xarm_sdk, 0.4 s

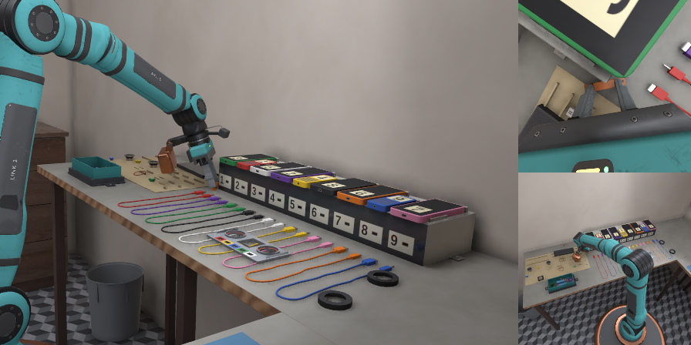R 612 394 15, 34 -9 -94, -37 -93 -4, 37. Camera 289 -1100 360, 29 94 -20, 96 -29 5
arm.set_servo_cartesian([612.2, 394.2, 15.0, -177.6, -20.3, -22.5])
arm.set_gripper_position(289)

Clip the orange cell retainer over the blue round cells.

arm.set_servo_cartesian([610.7, 394.2, 23.8, -177.7, -20.3, -22.2])
arm.set_gripper_position(175)
